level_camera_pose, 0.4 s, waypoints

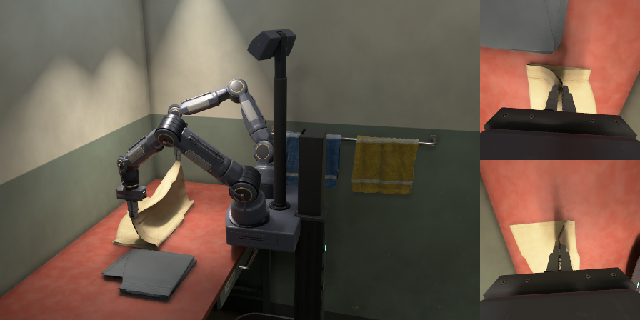R -313 702 2158, 0 100 0, 96 0 -28, 2. L -448 810 1745, 0 100 0, -96 0 28, 8. Base. Camera 1768, -1 32 95, 100 2 0
R422676789500600500596500472002 L388703686500600500404500528008 B500500500

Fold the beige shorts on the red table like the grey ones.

R423675789500600500596500472001 L389702686500600500404500528004 B511500500
